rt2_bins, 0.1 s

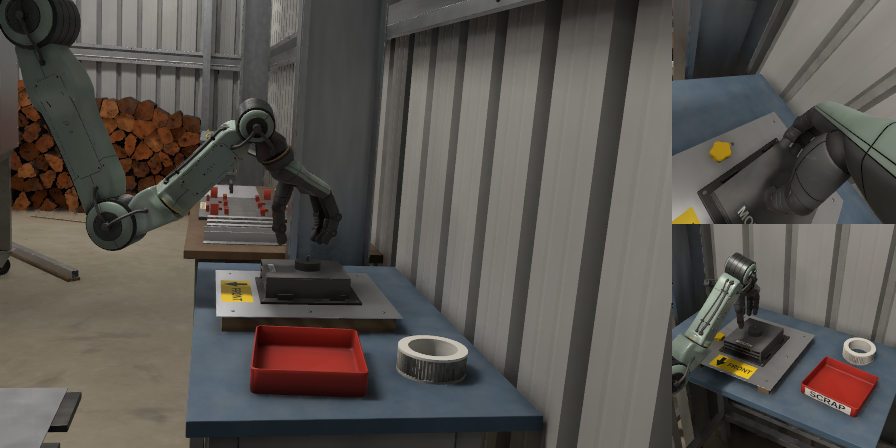R 590 -55 109, 0 0 -100, 92 40 0, 61, tips 19 16 148, 27 97 150, 5 96 149, -16 97 146. Base. Camera 403 -1464 401, 18 97 -18, 98 -17 7

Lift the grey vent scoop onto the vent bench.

0 130 120 123 127 127 122 120 128 128 128 128 128 128 128 128 128 128 128 128 128 128 128
